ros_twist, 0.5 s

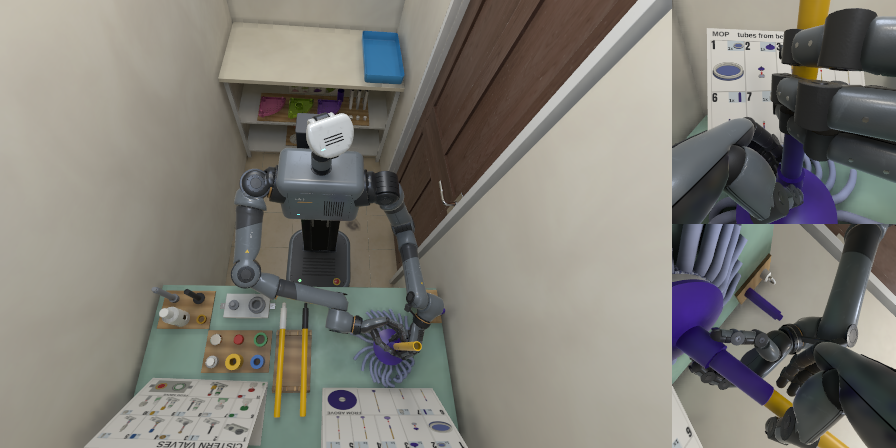R 554 281 1001, 73 68 2, -68 73 6, 37, tips 17 19 123, 26 73 124, 6 73 124, -15 73 121. L 558 300 893, 17 -60 -78, -98 -16 -10, 24, tips 20 -23 123, 25 -65 126, 6 -63 125, -13 -54 120. Base. Camera 616 6 2051, -44 5 -90, -1 100 6

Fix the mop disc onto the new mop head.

right_twist: {linear: {x: 0.007, y: -0.003, z: -0.001}, angular: {x: 0.03, y: -0.04, z: 0.64}}
right_gripper: {position: 0.036}
right_thumb: {thumb_x: 0.000, thumb_y: 0.000, thumb_z: 0.000}
right_index: {index_x: 0.000, index_y: 0.000, index_z: 0.000}
right_middle: {middle_x: 0.000, middle_y: 0.000, middle_z: 0.000}
right_ring: {ring_x: 0.000, ring_y: 0.000, ring_z: 0.000}
left_twist: {linear: {x: 0.000, y: 0.000, z: 0.000}, angular: {x: 0.00, y: 0.00, z: 0.00}}
left_gripper: {position: 0.009}
left_thumb: {thumb_x: 0.000, thumb_y: 0.000, thumb_z: 0.000}
left_index: {index_x: 0.000, index_y: 0.000, index_z: 0.000}
left_middle: {middle_x: 0.000, middle_y: 0.000, middle_z: 0.000}
left_ring: {ring_x: 0.000, ring_y: 0.000, ring_z: 0.000}
cmd_vel: {linear: {x: 0.000, y: 0.000}, angular: {z: 0.000}}
